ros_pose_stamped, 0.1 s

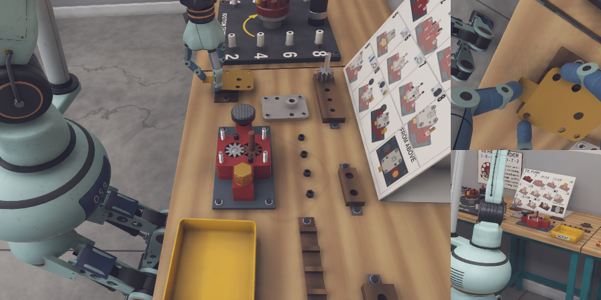R 268 257 863, -1 0 -100, 99 12 -1, 58, tips 0 -13 145, 43 23 146, -44 23 147. Base. Camera 467 -460 1359, -16 67 -72, 98 17 -7
pose: {position: {x: 0.2676, y: 0.2567, z: 0.8628}, orientation: {x: -0.663, y: -0.748, z: 0.002, w: 0.004}}
gripper: {position: 0.0578}
thumb: {thumb_x: 0.0000, thumb_y: -0.0127, thumb_z: 0.1446}
index: {index_x: 0.0429, index_y: 0.0230, index_z: 0.1465}
middle: {middle_x: -0.0436, middle_y: 0.0230, middle_z: 0.1467}
base: {forward: 0.0000, left: 0.0000, turn_left: 0.000}

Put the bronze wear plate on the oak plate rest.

pose: {position: {x: 0.2677, y: 0.2559, z: 0.8595}, orientation: {x: -0.663, y: -0.748, z: 0.000, w: 0.004}}
gripper: {position: 0.0428}
thumb: {thumb_x: 0.0000, thumb_y: -0.0094, thumb_z: 0.1428}
index: {index_x: 0.0302, index_y: 0.0178, index_z: 0.1450}
middle: {middle_x: -0.0318, middle_y: 0.0181, middle_z: 0.1454}
base: {forward: -0.0001, left: 0.0002, turn_left: 0.000}
